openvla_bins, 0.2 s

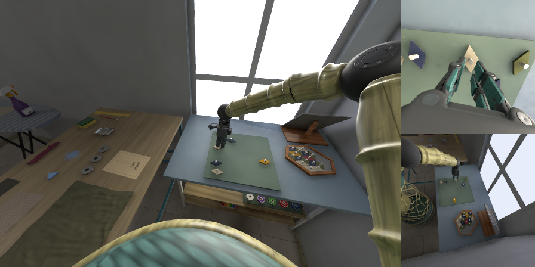R 128 61 849, 0 74 67, 39 -61 68, 23. Camera 669, 0 -75 -67

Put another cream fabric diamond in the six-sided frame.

127 134 134 128 128 128 53
